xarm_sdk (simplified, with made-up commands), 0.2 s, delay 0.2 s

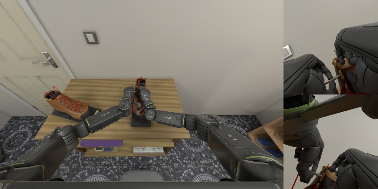R 620 20 169, 80 40 -45, 48 2 87, 7, tips 15 26 90, 15 53 92, 6 36 62, -8 34 55, -18 33 50. L 631 58 154, 66 -23 -72, -75 -13 -65, 0, tips 15 -31 90, 16 -45 91, 5 -38 54, -9 -35 48, -18 -35 44. Base. Head 0 50. Camera 131 0 719, 64 0 -77, 0 -100 0
right.set_servo_cartesian([620.5, 20.5, 168.5, 117.3, -10.1, 111.5])
right.set_gripper_position(71)
right.move_thumb(14.6, 25.5, 90.4)
right.move_index(14.6, 53.2, 92.0)
right.move_middle(5.5, 36.5, 62.1)
right.move_ring(-8.0, 34.2, 54.9)
right.move_little(-17.8, 32.7, 50.3)
left.set_servo_cartesian([631.2, 57.7, 154.4, -138.1, -14.7, -93.1])
left.set_gripper_position(0)
left.move_thumb(15.0, -30.9, 90.4)
left.move_index(15.7, -45.3, 91.2)
left.move_middle(5.4, -37.7, 54.2)
left.move_ring(-8.8, -35.2, 48.1)
left.move_little(-18.2, -34.8, 43.6)
base.move(0.0, 0.0, 0.0)
head.move(0.1, 50.1)

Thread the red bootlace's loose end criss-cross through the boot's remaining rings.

right.set_servo_cartesian([629.2, 23.7, 162.1, 116.9, -11.5, 114.0])
right.move_thumb(14.6, 26.1, 90.2)
right.move_index(14.7, 53.0, 91.3)
right.move_ring(-8.0, 34.2, 55.0)
right.move_little(-17.3, 32.9, 50.1)
left.set_servo_cartesian([631.5, 54.2, 154.5, -138.1, -14.6, -93.0])
left.move_thumb(15.8, -34.2, 89.5)
left.move_index(16.6, -42.1, 89.5)
left.move_ring(-9.0, -35.4, 47.9)
left.move_little(-17.9, -34.8, 43.5)
base.move(0.0, -0.1, 0.0)
head.move(0.0, 50.0)
